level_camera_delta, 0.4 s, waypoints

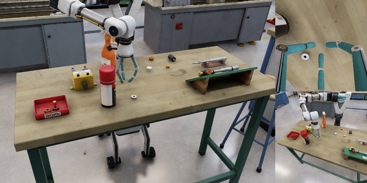R -46 660 1153, 0 100 0, 63 0 78, 30, tips 0 -23 200, 18 10 200, -18 10 200. Base. Camera 1714, 1 54 84, 100 -3 0

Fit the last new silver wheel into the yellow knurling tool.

R543522441500500500510t500496500i505503500m495503500 B500500500
